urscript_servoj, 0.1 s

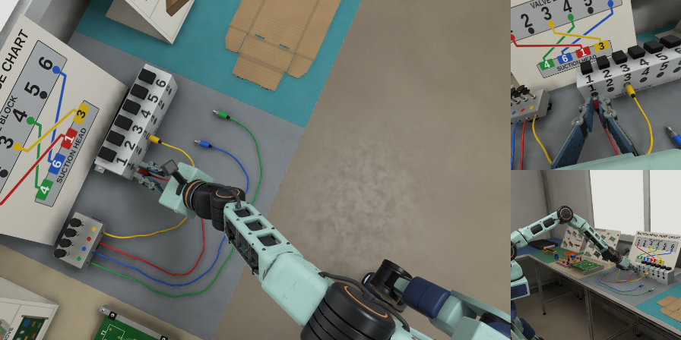R joints -6 64 -14 80 -36 -22 -139, 824 -7 63, 80 9 -60, 10 -99 -1, 13. Torso joints 384. Camera 513 2 1086, 10 -14 -99, -85 -53 -1
servoj([-0.1063, 1.1170, -0.2480, 1.4039, -0.6231, -0.3866, -2.4301])
rq_move(232)
set_torso([0.384])

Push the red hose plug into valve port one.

servoj([-0.0987, 1.1280, -0.2374, 1.3746, -0.6387, -0.3704, -2.4186])
rq_move(255)
